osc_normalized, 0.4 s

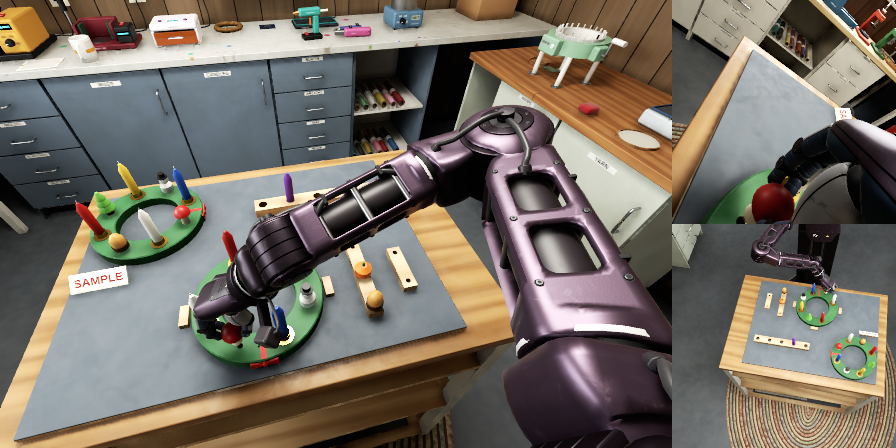R 376 46 959, 0 0 -100, 39 92 0, 25, tips 13 20 104, 21 57 105, 5 58 105, -9 36 47, -19 35 43. Base. Head -20 46. Camera 127 -29 1401, 65 -23 -72, -33 -94 0

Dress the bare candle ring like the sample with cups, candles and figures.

[0.005, -0.007, -0.070, 0.000, 0.000, 0.000, 0.75, 0.000, 0.000, 0.000, 0.000, 0.000, 0.000, 0.000, 0.000, 0.000, 0.000, 0.000, 0.000, 0.000, 0.000, 0.000, 0.000, 0.000, 0.000, 0.000, 0.000]
